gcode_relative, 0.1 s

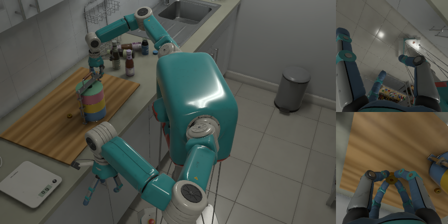R 391 -544 117, 0 0 -100, 77 64 0, 20, tips 0 -17 123, 16 0 123, 0 16 124, -17 0 123. L 363 344 300, 0 0 -100, 67 -74 0, 43, tips 0 28 123, 96 0 109, 0 -28 123, -96 0 108. Base. Camera 319 1006 1167, -16 -74 -66, -98 19 2

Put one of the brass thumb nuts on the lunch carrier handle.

T1 G91 G1 X0.3 Y15.8 Z21.0 A-0.1 B-0.1 C6.9 S4.7
T1 M100 (thumb) 0.0 2.3 -0.6
T1 M100 (index) -1.0 0.0 -1.0
T1 M100 (middle) 0.0 -1.0 -1.0
T1 M100 (ring) 1.6 0.0 -0.6
T2 G91 G1 X0.0 Y0.0 Z0.0 A0.0 B0.0 C0.0 S43.0
